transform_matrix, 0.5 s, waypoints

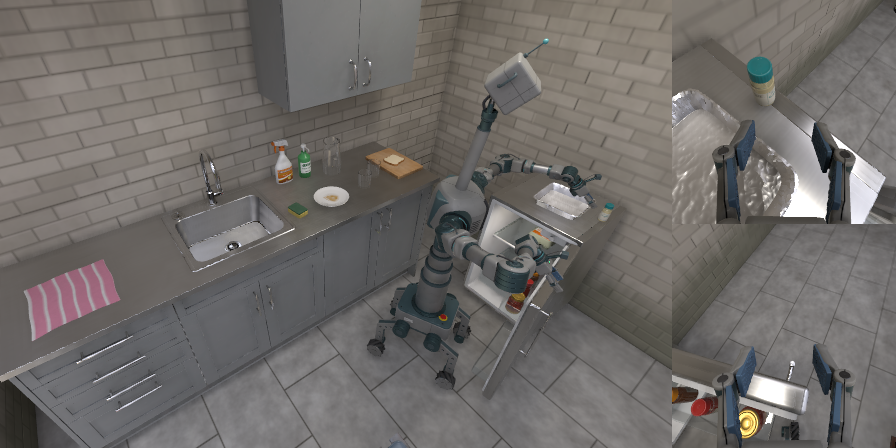R 494 -142 232, 75 2 -66, 3 -100 1, 62. L 610 572 237, 73 18 -66, 26 -97 1, 62. Base. Camera 184 -1456 1331, -38 69 -62, 88 48 0
right matrix: 0.655 0.033 0.755 0.494 0.028 -0.999 0.020 -0.142 0.755 0.009 -0.656 0.232; gripper: 0.062
left matrix: 0.636 0.257 0.727 0.610 0.179 -0.966 0.185 0.572 0.750 0.012 -0.661 0.237; gripper: 0.062
base: 0.000 0.000 0.000

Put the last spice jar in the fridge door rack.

right matrix: 0.655 0.034 0.755 0.494 0.028 -0.999 0.020 -0.142 0.755 0.008 -0.656 0.232
left matrix: 0.609 0.344 0.715 0.639 0.234 -0.939 0.253 0.616 0.758 0.014 -0.652 0.244
